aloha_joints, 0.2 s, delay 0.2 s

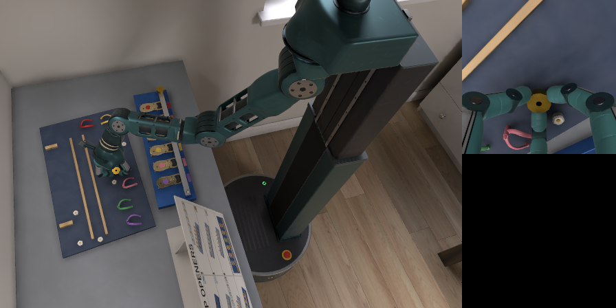R joints 18 29 66 30 -68 130, 581 -110 26, 0 0 -100, -89 -46 0, 21, tips 0 -19 151, 17 10 151, -16 9 151. Torso joints 714. Base. Camera 419 488 1135, -19 -46 -87, -97 24 9
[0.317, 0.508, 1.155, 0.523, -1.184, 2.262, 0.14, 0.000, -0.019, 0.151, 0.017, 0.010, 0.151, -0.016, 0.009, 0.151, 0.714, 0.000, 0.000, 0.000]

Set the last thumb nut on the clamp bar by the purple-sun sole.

[0.309, 0.434, 1.389, 0.511, -1.337, 2.318, 0.04, 0.000, -0.008, 0.146, 0.001, 0.001, 0.142, 0.000, 0.000, 0.142, 0.714, 0.000, 0.000, 0.000]
